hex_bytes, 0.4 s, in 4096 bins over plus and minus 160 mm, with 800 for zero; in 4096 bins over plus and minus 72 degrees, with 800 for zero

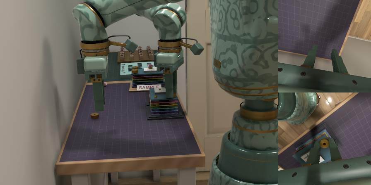R 78 332 1051, 0 100 -1, -37 -1 -93, 23. L -108 294 870, 0 100 1, 3 1 -100, 36. Base. Camera 406, -1 30 95, 100 5 0

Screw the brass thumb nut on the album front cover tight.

8057FD802801800803B37800800800800800800ACF800800800
